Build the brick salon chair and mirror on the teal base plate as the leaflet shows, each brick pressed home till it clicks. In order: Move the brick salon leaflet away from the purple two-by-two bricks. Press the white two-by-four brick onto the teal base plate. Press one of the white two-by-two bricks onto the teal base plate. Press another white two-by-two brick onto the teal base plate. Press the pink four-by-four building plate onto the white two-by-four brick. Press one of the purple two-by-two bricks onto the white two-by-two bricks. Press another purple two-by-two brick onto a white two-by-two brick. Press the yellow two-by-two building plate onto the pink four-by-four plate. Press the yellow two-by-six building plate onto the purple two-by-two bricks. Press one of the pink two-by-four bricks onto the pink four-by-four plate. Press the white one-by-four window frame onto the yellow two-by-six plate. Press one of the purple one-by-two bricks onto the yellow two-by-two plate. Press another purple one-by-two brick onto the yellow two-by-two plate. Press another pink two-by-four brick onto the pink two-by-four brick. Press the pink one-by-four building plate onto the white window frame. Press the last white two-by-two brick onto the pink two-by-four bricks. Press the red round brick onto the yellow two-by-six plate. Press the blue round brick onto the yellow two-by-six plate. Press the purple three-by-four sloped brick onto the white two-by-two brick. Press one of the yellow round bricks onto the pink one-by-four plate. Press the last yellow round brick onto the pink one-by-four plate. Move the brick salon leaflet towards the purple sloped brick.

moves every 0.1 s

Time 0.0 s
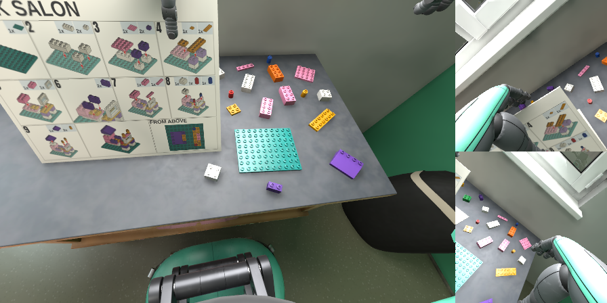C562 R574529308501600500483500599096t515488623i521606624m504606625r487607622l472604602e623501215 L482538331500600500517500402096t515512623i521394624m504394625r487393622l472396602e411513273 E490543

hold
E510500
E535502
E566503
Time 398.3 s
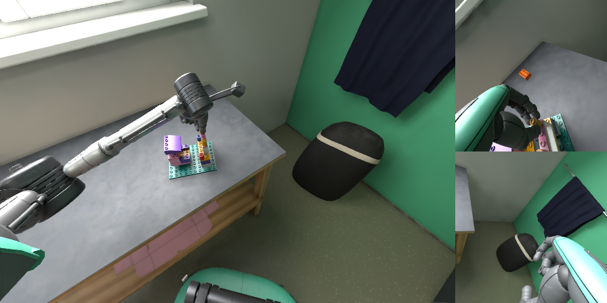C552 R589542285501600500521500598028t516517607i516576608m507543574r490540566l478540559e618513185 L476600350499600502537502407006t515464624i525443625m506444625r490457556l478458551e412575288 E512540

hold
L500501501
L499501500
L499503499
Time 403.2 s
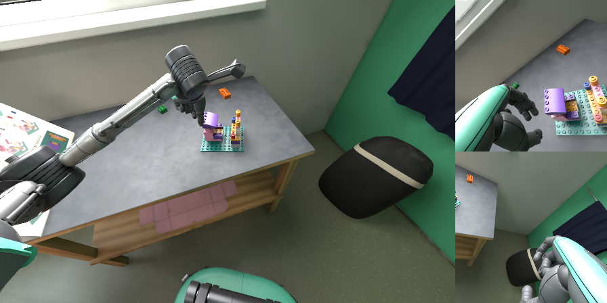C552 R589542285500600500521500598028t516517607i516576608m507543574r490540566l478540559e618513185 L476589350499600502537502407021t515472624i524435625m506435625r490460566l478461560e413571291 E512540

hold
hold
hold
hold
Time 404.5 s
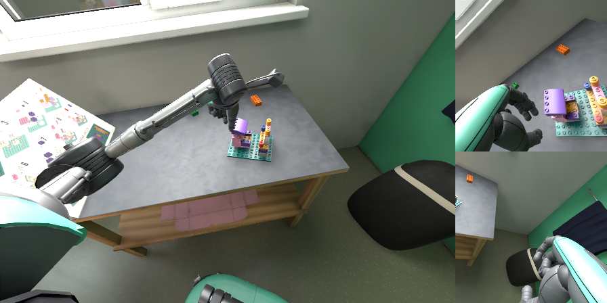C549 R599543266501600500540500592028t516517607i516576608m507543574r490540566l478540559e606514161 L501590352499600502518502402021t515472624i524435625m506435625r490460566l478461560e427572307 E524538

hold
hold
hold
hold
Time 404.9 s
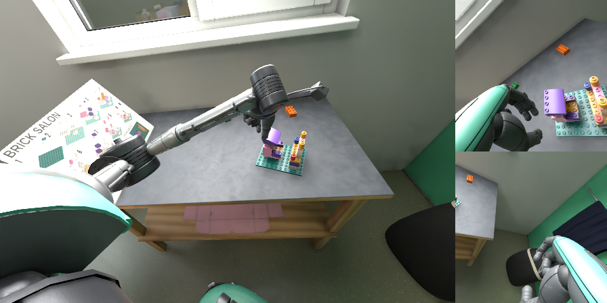C546 R602544252501600500552500585028t516517607i516576608m507543574r490540566l478540559e596515148 L517591351500600502504502400021t515472624i524435625m506435625r490460566l478461560e438573316 E532536

hold
hold
hold
L495489501500499500500t500505500i500495500m500494500
L488478502499497500500t500510500i500490500m500489500
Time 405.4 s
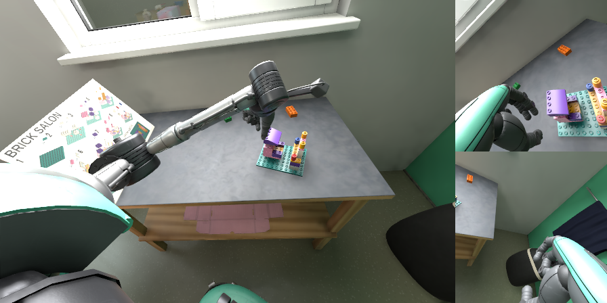C546 R603544252501600500552500585028t516517607i516576608m507543574r490540566l478540559e596515148 L516588351500600502505502400027t515474624i524432625m506432625r490460566l478461560e438572317 E532536

L474475504499494500500
L461478506498491499500e474486501
L452482508497489499500i500498500e463479499
L448484509497488499500e458475495
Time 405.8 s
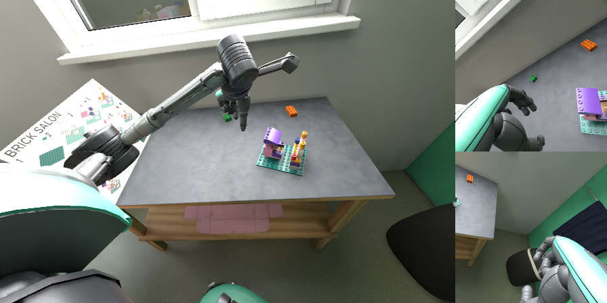C546 R602544252500600500552500585028t516517607i516576608m507543574r490540566l478540559e596515148 L501580354501600499517499401041t515481624i524425625m506425625r490460566l478461560e428566317 E532536

L447486508498488499500e454469491
L447487508498488500500e453463487
L447487508497488499500e457465482
L447487508497488499500e461469478
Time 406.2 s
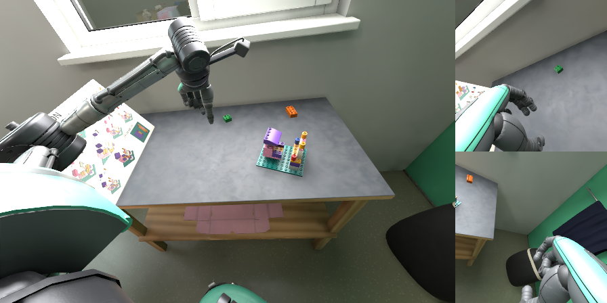C546 R603544252501600500552500585028t516517607i516576608m507543574r490540566l478540559e596515148 L476574358504600496536495407042t515482624i524425626m506425625r490460566l478461560e408552311 E532536

L447488508497488499500e464468475
L447487509498488499500
L447487509498487499500
L447487508498488499500
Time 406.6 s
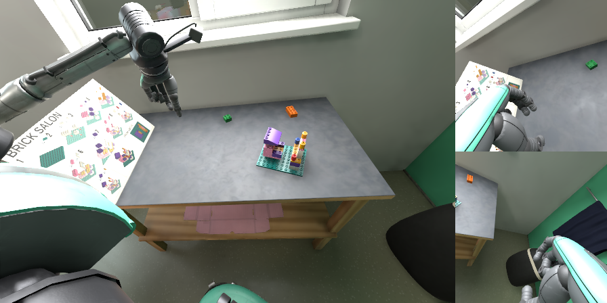C546 R603544252501600500552500585028t516517607i516576608m507543574r490540566l478540559e596515148 L453568361507600493553491416042t515482624i524425626m506425625r490460566l478461560e394536299 E532536

L447487508498488498500
L446487507498488498500
L446487508498488498500
L447486508499488498500
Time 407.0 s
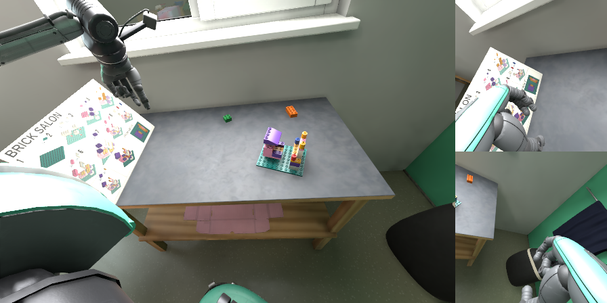C546 R603544252500600500552500585028t516517607i516576608m507543574r490540566l478540559e596515148 L430563365512599492567486427042t515482624i524425626m506425625r490460566l478461560e387521285 E532536

L447487508499488499500
L447487508498488499500
L447487508498488498500
L447488508499487498500
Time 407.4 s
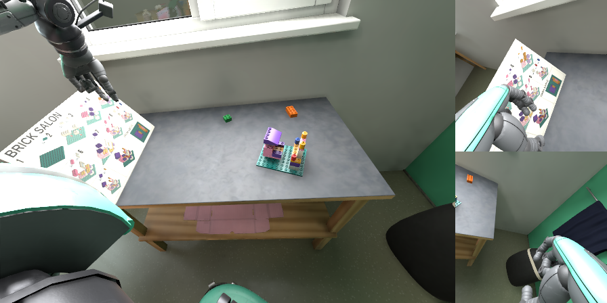C546 R603544252500600500552500585028t516517607i516576608m507543574r490540566l478540559e596515148 L407557368516598492578482440042t515482624i524425626m506425625r490460566l478461560e386516278 E532536

L446488508500487498500
L447487508499488498500
L447487508499488499500
L448488508499488499500
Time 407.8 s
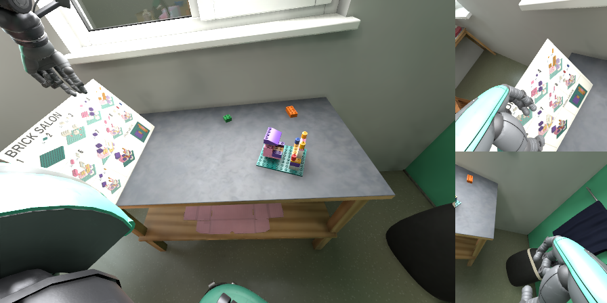C546 R603544252501600500552500585028t516517607i516576608m507543574r490540566l478540559e596515148 L384551371521598494587478456042t515482624i524425626m506425625r490460566l478461560e386516279 E532536

L447488508500488498500
L448490508500488498500
L450499507500489499500
L456511507500490499500
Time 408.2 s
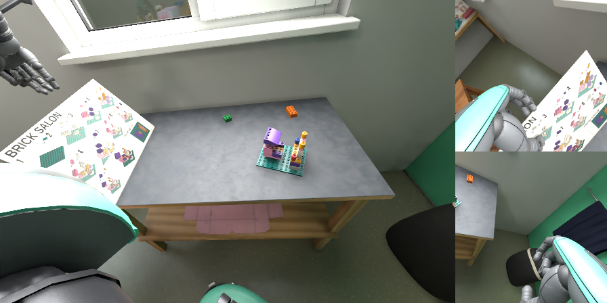C546 R603544252501600500552500585028t516517607i516576608m507543574r490540566l478540559e596515148 L362549374526597498592475472042t515482624i524425626m506425625r490460566l478461560e388519286 E532536

L471521505500493499500
L487525503500496500500
L497516501
hold
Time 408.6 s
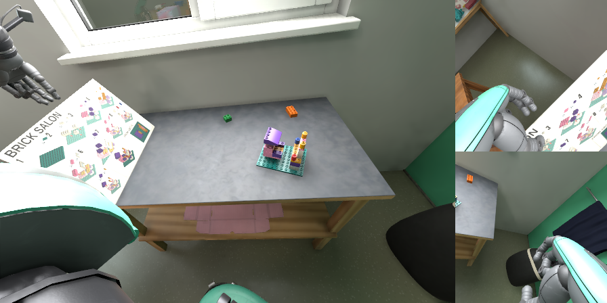C546 R603544252501600500552500585028t516517607i516576608m507543574r490540566l478540559e596515147 L356557375527596499594474477042t515482624i524425626m506425625r490460566l478461560e389522289 E532536

L501500500
hold
hold
hold
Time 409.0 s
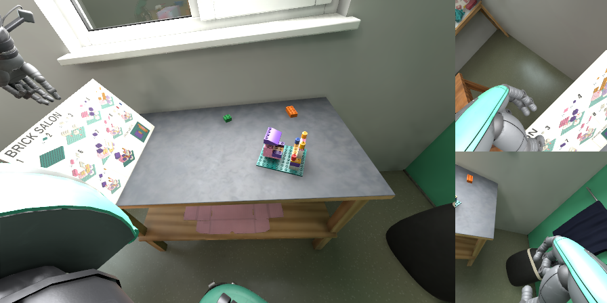C546 R603544252501600500552500585028t516517607i516576608m507543574r490540566l478540559e596515148 L356558375526596499594474477042t515482624i524425626m506425625r490460566l478461560e389522289 E532536

L500506499
L500513497
L500518496
L501520495500499500500
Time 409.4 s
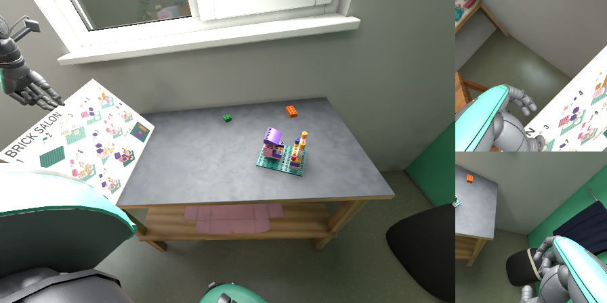C546 R603544252501600500552500585028t516517607i516576608m507543574r490540566l478540559e596515148 L356564374526596499594474477042t515482624i524425626m506425625r490460566l478461560e388522287 E532536

L501519496
L500514497
L500508498
hold
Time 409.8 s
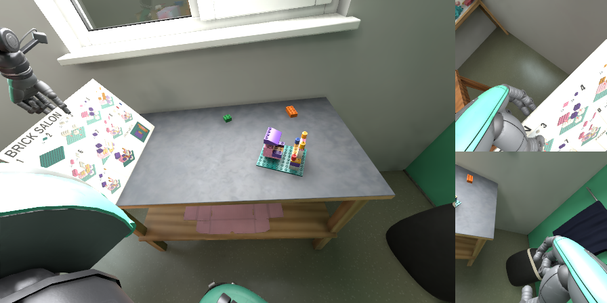C546 R603544252501600500552500585028t516517607i516576608m507543574r490540566l478540559e596515148 L356569373526597499594474477042t515482624i524425626m506425625r490460566l478461560e387521284 E532536

hold
Lt500497500i500503500m500502500
Lt500495500i500505500m500505500
Lt500495500i500505500
Lt500496500i500506500m500505500
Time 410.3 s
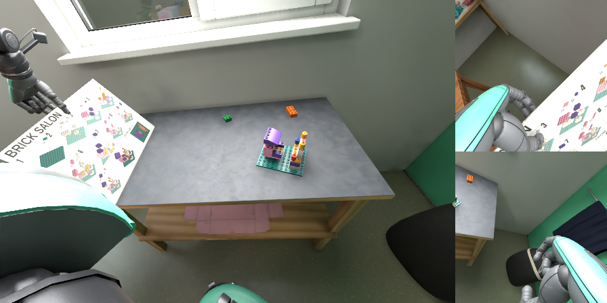C546 R603544252501600500552500585028t516517607i516576608m507543574r490540566l478540559e596515148 L356569373526596499594474477034t515477624i524429626m506429625r490460566l478461560e387521284 E532536

Lt500496500i500505500m500505500
Li500506500m500505500
Lt500496500i500506500m500505500
Lt500496500i500506500m501505500
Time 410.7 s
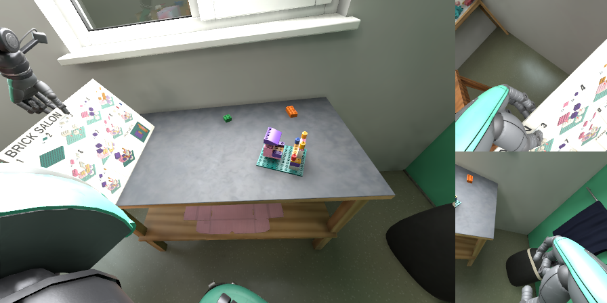C546 R603544252501600500552500585028t516517607i516576608m507543574r490540566l478540559e596515148 L356569373526596499594474477023t515474624i524436626m506434625r490460566l478461560e387521284 E532536

Lt500496500i500506500m501505500
Lt500496500i500506500m500505500
Lt500496500i500506500m500505500
Lt500496500i500506500m500505500
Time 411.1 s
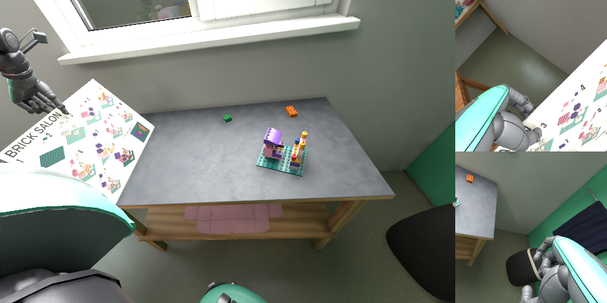C546 R603544252501600500552500585028t516517607i516576608m507543574r490540566l478540559e596515148 L356569373526596499594474477012t515469624i524444626m506441625r490460566l478461560e387521284 E532536

Lt500496500i500506500m500505500
Lt500496500i500502499m500505500
Lt499495500m500505500
Lt499495500m500504500
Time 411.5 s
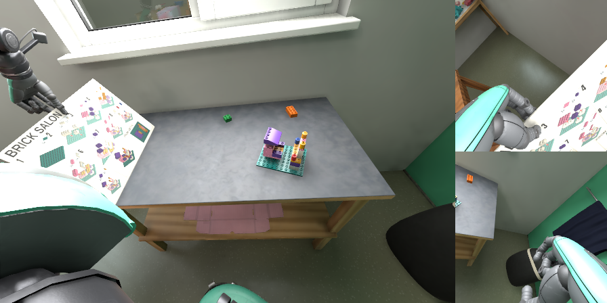C546 R603544252501600500552500585028t516517607i516576608m507543574r490540566l478540559e596515148 L356569373526596499594474477003t515464624i524446626m507447625r490460566l478461560e387521284 E532536

Lt500498499i499505499m500501499
Lt501494498i498509498m499503498r500500498l501500498
Lt502489495i497512496m499505496r500500497
Lt501487495i497510496l501500497
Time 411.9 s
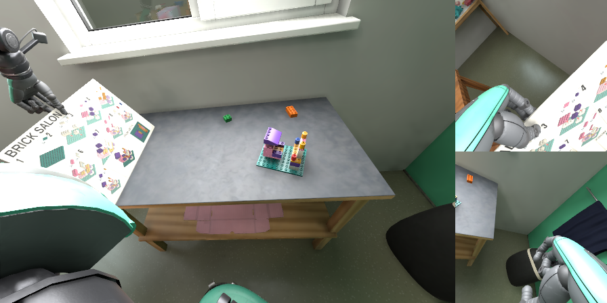C546 R603544252501600500552500585028t516517607i516576608m507543574r490540566l478540559e596515148 L356569373526596499594474477000t515463624i524448626m506449624r490460564l479461558e387521284 E532536

Lt501486495i497510496m500504498r500500497
Lr500500497l501500498
Ll500500498
Lr500500497l500500498
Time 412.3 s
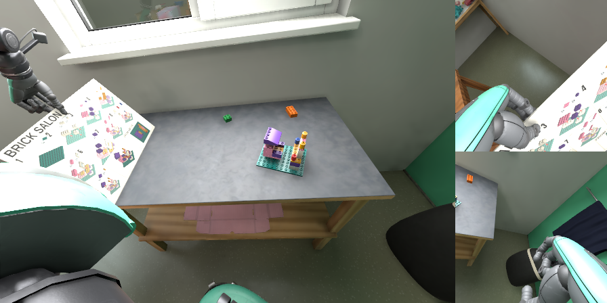C546 R603544252501600500552500585028t516517607i516576608m507543574r490540566l478540559e596515148 L356569373526596499594474478000t515462624i524448626m506450624r490460561l479461555e387521284 E532536

hold
L502499500r500499497l500499498
L509495499500500501500
L516491499
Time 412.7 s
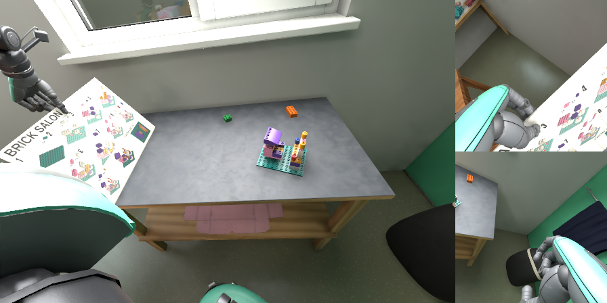C546 R603544252501600500552500585028t516517607i516576608m507543574r490540566l478540559e596515148 L358568373526597499594475478000t515462624i524448626m506450624r490459558l478460553e387521284 E532536

L522489499r500499498l500499498
L525488499
L525485499
L522483499r499498499l500499499
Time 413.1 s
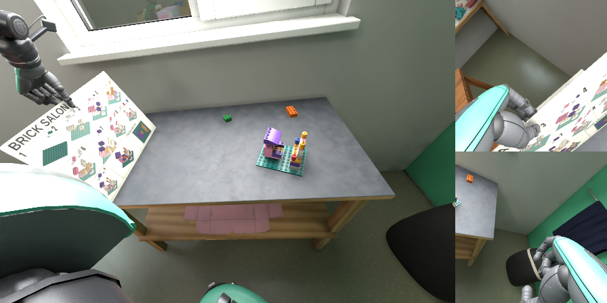C546 R603544252501600500552500585028t516517607i516576608m507543574r490540566l478540559e596515148 L368563373525597499594475478000t515463624i524448626m506450624r490459556l478459551e386519282 E532536

L513478499
L503473499500500500500
L498474500
L496479500i499507498m499505498
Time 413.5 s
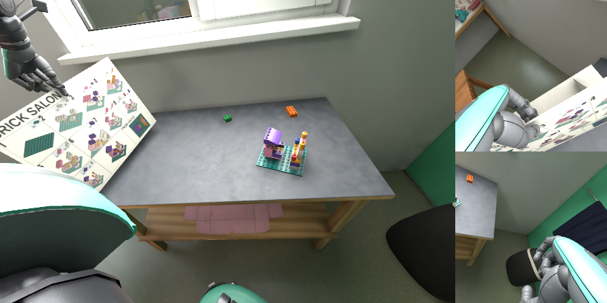C546 R603544252501600500552500585028t516517607i516576608m507543574r490540566l478540559e596515148 L371552373525597499594476478000t514463624i523450625m506449624r490457555l478458550e387518283 E532536

L497488500
L499495500
hold
hold
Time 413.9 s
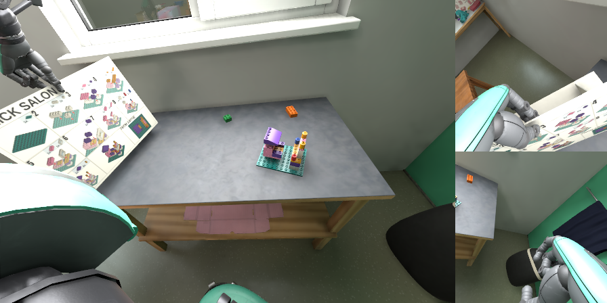C546 R603544252501600500552500585028t516517607i516576608m507543574r490540566l478540559e596515147 L370550373525597499594475478000t514463624i525451625m506449625r490457555l478458550e388518284 E532536

L505499500500502500500
L510499501500505500500
L519499502500509500500
L527499503500513500500t503486495
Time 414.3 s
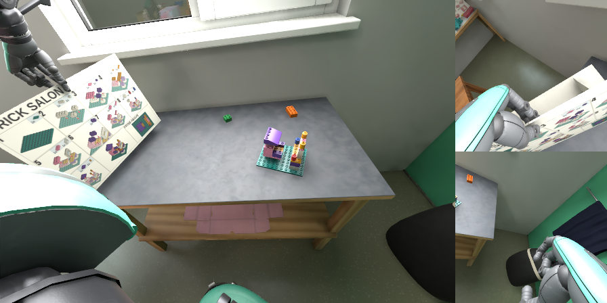C546 R603544252501600500552500585028t516517607i516576608m507543574r490540566l478540559e596515147 L376551374524597496592476468000t514463624i525451625m506449625r490457555l478458550e387518284 E532536

L534499504500516501500
L539499505499518500500
L541499505499519500500
L541500505499519500500
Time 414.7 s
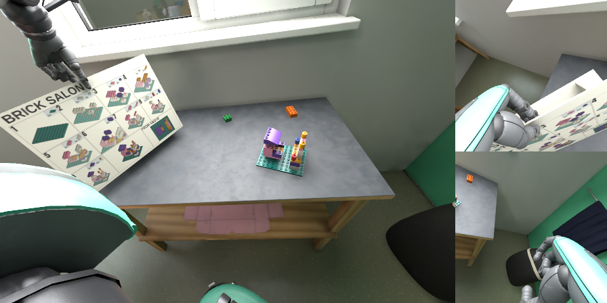C546 R603544252501600500552500585028t516517607i516576608m507543574r490540566l478540559e596515147 L393551376521597489580476445000t515463624i525451625m506449625r490457555l478458550e387519285 E532536

L541499505500519500500
L541499505499519500500
L541499505499519500500
L542500506500519500500
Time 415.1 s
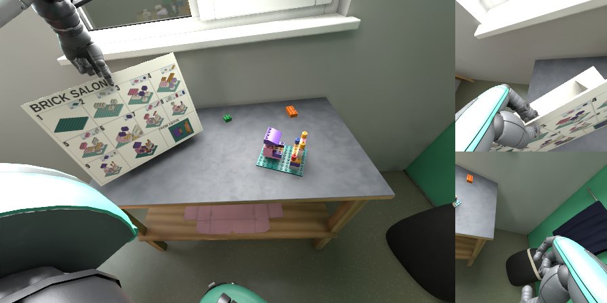C546 R603544252501600500552500585028t516517607i516576608m507543574r490540566l478540559e596515147 L411551378516597483561476425000t515463624i525451625m506449625r490457555l478458550e389524290 E532536

L542500505500519500500
L540500505499519500500e518546532
L540500505499519500500
L542499506499519500500
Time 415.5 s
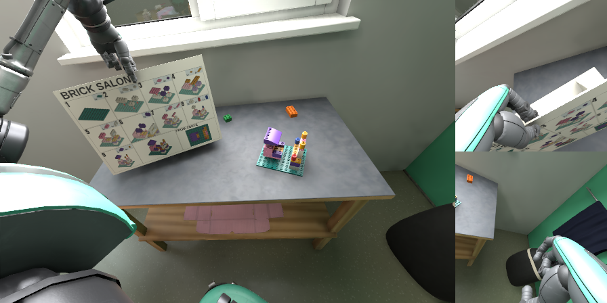C546 R603544252501600500552500585028t516517607i516576608m507543574r490540566l478540559e596515147 L428551380510597478538476411000t515463624i525451625m506449625r490457555l478458550e396540302 E532536

L542499505499519501500
L542499504500519501500t504485495i497506497m500506497e522510519
L540500503500519501500e518503515
L536501503499517500500e518504513
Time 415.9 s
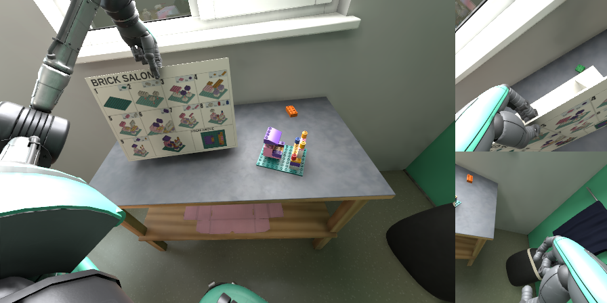C546 R602544252501600500552500585028t516517607i516576608m507543574r490540566l478540559e596514148 L445552382501597475511475404000t515463624i524450625m506449625r490457555l478458550e406546311 E532536

L527507501499513500500e511505507
L517513499500508500500
L508518497
L502519496500501499500
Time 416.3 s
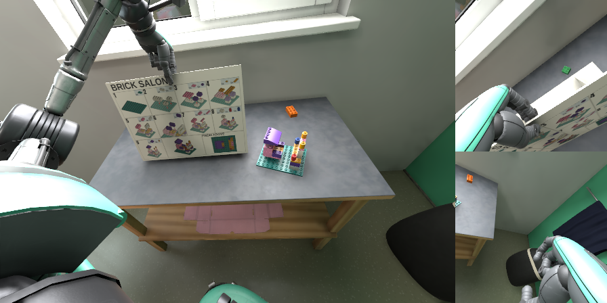C546 R603544252501600500552500585028t516517607i516576608m507543574r490540566l478540559e596515147 L452558381499597475501475403000t515462624i523449625m506449625r490457555l478458550e408548312 E532536

L501519502
L500516510
L501514518
L501512523
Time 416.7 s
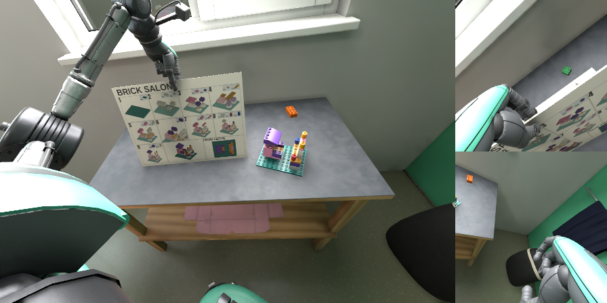C546 R603544252501600500552500585028t516517607i516576608m507543574r490540566l478540559e596515148 L452564387499597475501475403000t515462624i523449625m506449625r490457555l478458550e409550312 E532536

L502513523
L502514521499500501500
L502513519
L501512516t503487495i498508497m499507496
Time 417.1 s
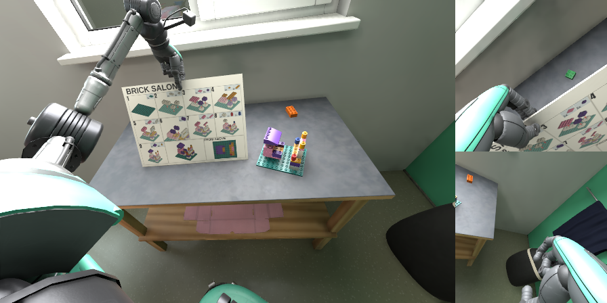C546 R602544252501600500552500585028t516517607i516576608m507543574r490540566l478540559e596514147 L453569396499597474501474403000t515462624i524449626m506448625r490457555l478458550e416551317 E532536

L500507509
hold
hold
hold
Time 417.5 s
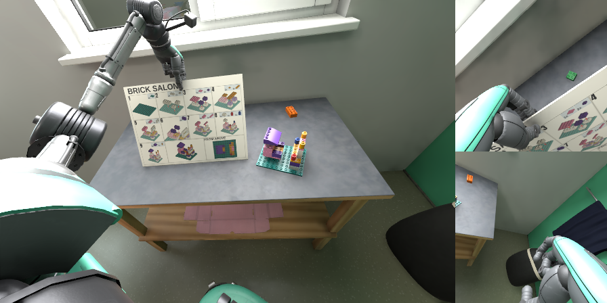C546 R603544252501600500552500585028t516517607i516576608m507543574r490540566l478540559e596515148 L453569398499597474501474403000t515463624i523450625m505450624r490457555l478458550e418552318 E532536

L499505502t502489497i499504499m500504498
Lt501496499i500501499m500501499
Lt500501500i500499500m500499500
Li500498500m500498500
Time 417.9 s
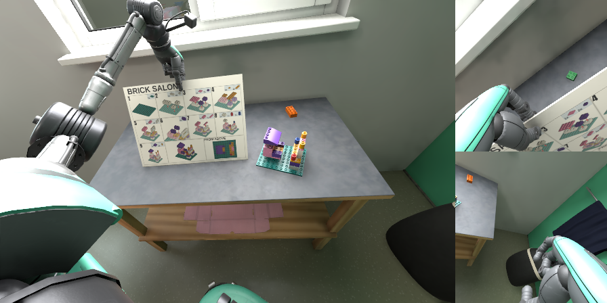C546 R603544252500600500552500585028t516517607i516576608m507543574r490540566l478540559e596515148 L453570398499597474501474403002t515468625i523452625m505450624r490457555l478458550e418552318 E532536

Lt500499499i501493501m500497500
Lt501499499i500495500m500497500
Lt501502499i500493499m500492500r500501501l500501501
Lt500509499i500485500m500486501r500501502l501503503
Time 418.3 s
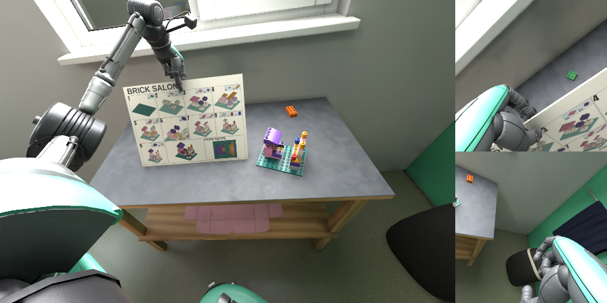C546 R603544252501600500552500585028t516517607i516576608m507543574r490540566l478540559e596515148 L453571398499597474501474403011t515471624i523447624m506443624r490458556l478459551e418552318 E532536

Lt500511499i501483500m500486501r500502506l501501504
Lt500510500r500501504l501501506
Lt500502501m501496501r501503504l501501505
Lt500497501r501502504l500500503
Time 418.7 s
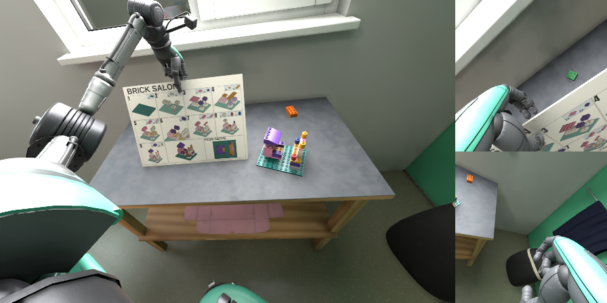C546 R603544252501600500552500585028t516517607i516576608m507543574r490540566l478540559e596515148 L453571398499597474501474403034t515480624i524432625m506431625r490460562l479461557e418552317 E532536

L500498500t500499500i500495500m501495500r500501503l500500502
L500492500t500503500i500493500m500494500l500500502
L500485500r500499501
L500479500r500499501
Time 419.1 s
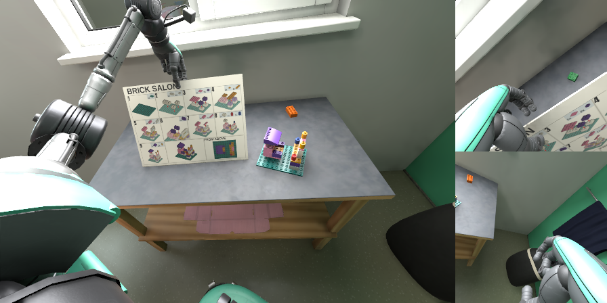C546 R603544252501600500552500585028t516517607i516576608m507543574r490540566l478540559e596515148 L452566398499597474501474403041t515481624i524425625m506425625r490460565l478461559e419551318 E532536

L501477499m500499500r500499501
L501479500r500500501
L500484500r500500501
L499491500
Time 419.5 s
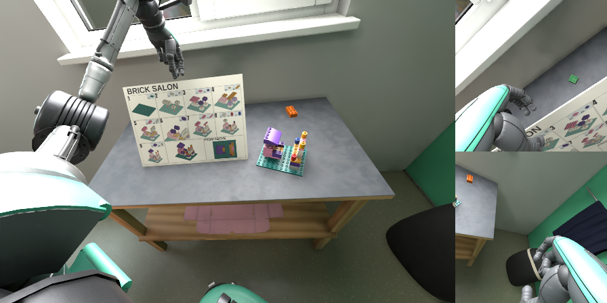C546 R603544252501600500552500585028t516517607i516576608m507543574r490540566l478540559e596515148 L453558398499597474501474403042t515482624i524424625m506425625r490460566l478461560e422547320 E532536

hold
hold
hold
L502487498t500506500i500494500m500494500
L505473495t500509500i500491500m500491500
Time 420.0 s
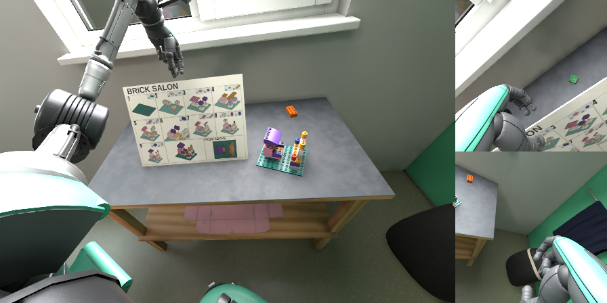C546 R603544252501600500552500585028t516517607i516576608m507543574r490540566l478540559e596515147 L453556397499597474501474403045t515483624i524423625m506424625r490460566l478461560e423546320 E532536

L516465485
L528465474e508489504
L537471467e503488502
L539480464e496484499
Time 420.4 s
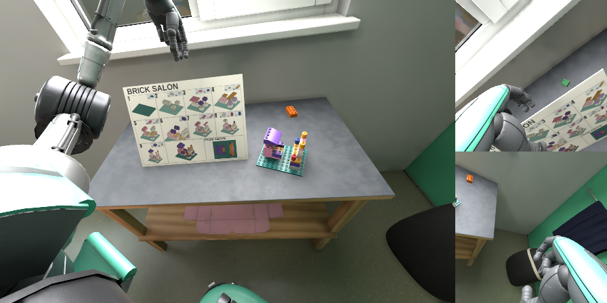C546 R603544252501600500552500585028t516517607i516576608m507543574r490540566l478540559e596515148 L461543390499597475501475403060t515491624i524416625m506416625r490460566l478461560e425541322 E532536

L533488468e493483498
L524492476e494483498
L513496487
L505498496
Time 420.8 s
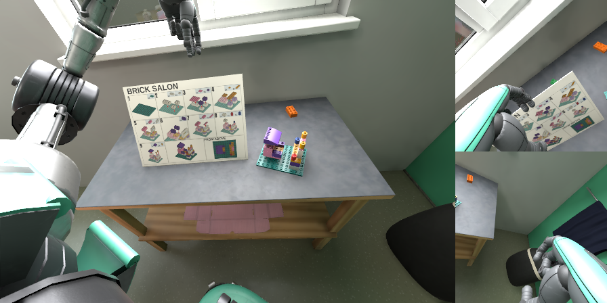C546 R602544252501600500552500585028t516517607i516576608m507543574r490540566l478540559e596515148 L474538377498597475501475403060t515491624i524416625m506416625r490460566l478461560e423535322 E532536

hold
hold
hold
hold
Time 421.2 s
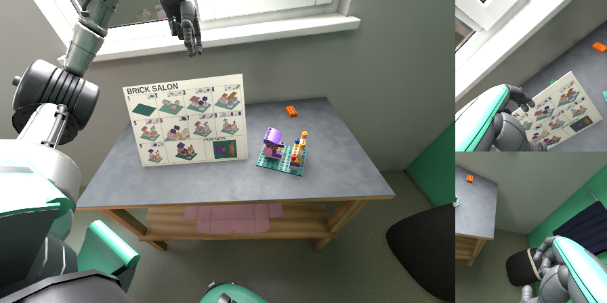C546 R603544252501600500552500585028t516517607i516576608m507543574r490540566l478540559e596515148 L475538377499597474501474403060t515491624i524416625m506416625r490460566l478461560e423535322 E532536

hold
hold
hold
hold
